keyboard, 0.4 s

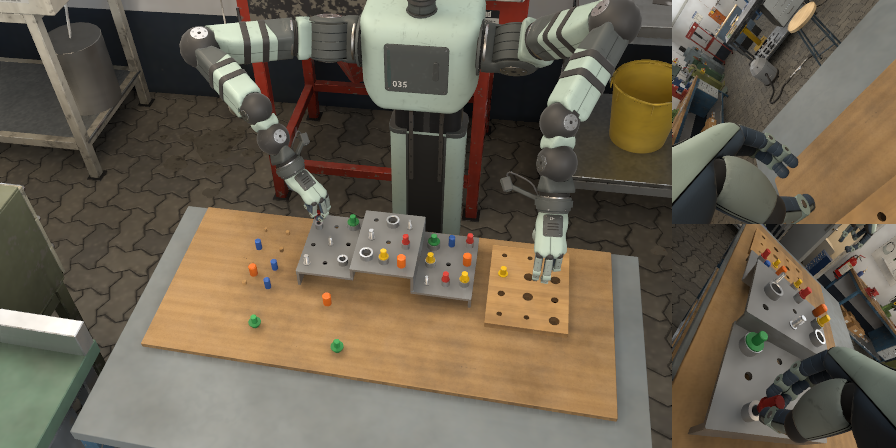R -126 1148 1175, 0 100 0, 73 0 -69, 7, tips 13 30 105, 20 50 105, 6 49 105, -8 36 49. L 303 1049 896, -1 100 0, 14 0 99, 26, tips 12 -19 104, 20 -58 105, 5 -59 105, -8 -34 55. Base. Camera 2103, -5 71 70, 100 7 0

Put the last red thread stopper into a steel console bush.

R> f10 x7
